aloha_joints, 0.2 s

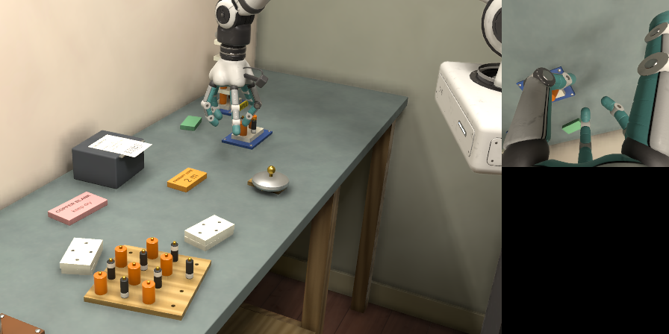R joints 37 59 76 2 46 -33, 572 -379 87, 1 3 -100, 100 -9 0, 57, tips 0 -37 147, 112 -36 130, 21 30 146, -21 29 146, -110 -36 132. Torso joints 778. Camera 437 1116 673, 5 -90 -43, -100 -8 5
[0.647, 1.027, 1.319, 0.034, 0.805, -0.583, 0.36, 0.000, -0.037, 0.147, 0.112, -0.036, 0.130, 0.021, 0.030, 0.146, -0.021, 0.029, 0.146, -0.110, -0.036, 0.132, 0.778]

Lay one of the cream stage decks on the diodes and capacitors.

[0.564, 0.998, 1.379, 0.036, 0.773, -0.511, 0.44, 0.000, -0.043, 0.147, 0.112, -0.036, 0.129, 0.025, 0.035, 0.147, -0.025, 0.035, 0.146, -0.113, -0.037, 0.129, 0.778]
